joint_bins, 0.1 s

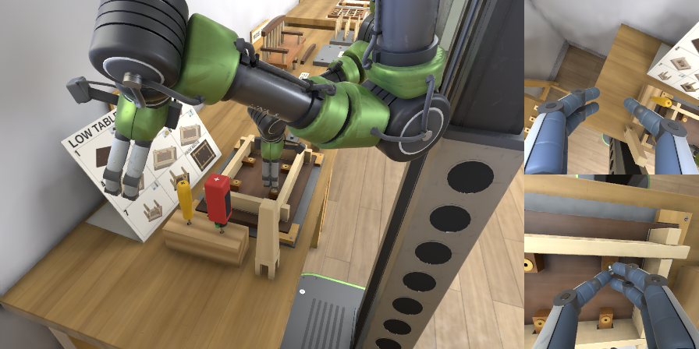R joints -48 -13 89 -25 -98 -51, 262 -61 831, -5 12 -99, -17 98 12, 0, tips 0 -9 146, 12 9 148, -12 4 146. L joints 41 -19 139 47 -111 81, 350 333 1121, 34 13 -93, 31 -95 -2, 33, tips 0 26 145, 12 -25 146, -12 -25 146. Torso joints 816. Base. Camera 56 622 1413, 26 -75 -61, -95 -33 0

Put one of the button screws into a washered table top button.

128 128 127 128 129 129 0 128 128 128 128 128 128 128 128 128 128 128 128 128 128 128 67 128 128 128 128 128 128 128 128 128 128 128 128 128
